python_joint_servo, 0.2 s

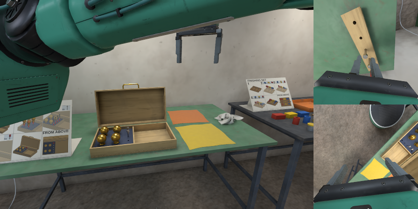R joints 148 83 -127 122 -73 104 -141, 406 -433 478, 0 0 -100, 0 100 0, 110. L joints 76 92 -112 88 88 -42 14, 410 707 110, 20 6 -98, -27 96 1, 27. Torso joints 782. Base. Camera -116 -583 494, 82 48 -30, 50 -87 -2
right.servo_j([2.591, 1.447, -2.225, 2.135, -1.280, 1.815, -2.457])
right.gripper.move(0.110)
left.servo_j([1.320, 1.610, -1.958, 1.543, 1.533, -0.725, 0.237])
left.gripper.move(0.027)
torso.move(0.782)
base.move(0.000, 0.000, 0.000)

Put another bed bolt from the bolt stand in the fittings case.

left.servo_j([1.319, 1.609, -1.957, 1.547, 1.529, -0.725, 0.243])
